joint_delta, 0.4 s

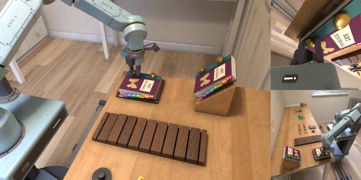R joints -81 55 -51 96 -111 -64 -32, 416 418 56, 0 1 -100, 86 -51 0, 31. Torso joints 494. Base. Camera 653 -278 611, -26 70 -66, 95 29 -6

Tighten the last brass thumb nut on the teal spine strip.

R528486554474442518056500 T501 B500500500
